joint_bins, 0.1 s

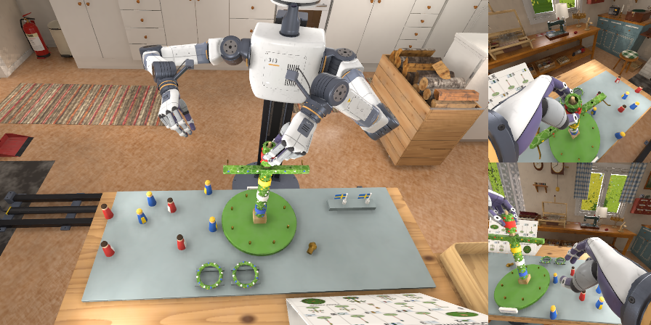R joints 40 80 -26 121 81 -40 48, 540 -265 314, 29 60 -74, 94 -3 35, 36, tips 15 21 125, 23 72 126, 6 73 126, -10 40 66, -21 39 60. L joints 82 21 -50 86 63 -80 63, 645 1 364, -2 -54 -84, -100 4 0, 27, tips 15 -24 124, 24 -66 126, 6 -66 125, -10 -43 56, -22 -42 51. Torso joints 685. Base. Camera 1194 5 891, -68 -9 -72, -18 98 4

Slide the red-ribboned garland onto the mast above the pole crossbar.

128 128 128 128 128 128 128 96 128 128 128 128 128 128 128 128 128 128 128 128 128 128 128 126 128 128 129 127 129 128 32 128 128 128 128 128 128 128 128 128 128 128 128 128 128 128 128 128 128 128
